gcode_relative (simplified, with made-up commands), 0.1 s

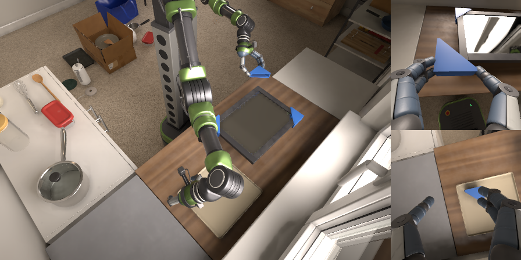R 435 -695 1081, -44 16 -88, 34 94 0, 83, tips 0 -51 145, 12 49 147, -12 49 147. L 353 38 1007, 75 -24 -62, -31 -95 -1, 71, tips 0 44 145, 12 -45 147, -12 -44 147. Base. Camera 609 -881 1869, -30 44 -85, 83 56 0

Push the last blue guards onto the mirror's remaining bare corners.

T1 G91 G1 X-0.6 Y8.0 Z-13.4 A0.0 B0.0 C0.0 S83.7
T2 G91 G1 X-0.3 Y-1.2 Z-13.5 A0.0 B0.0 C0.0 S55.7
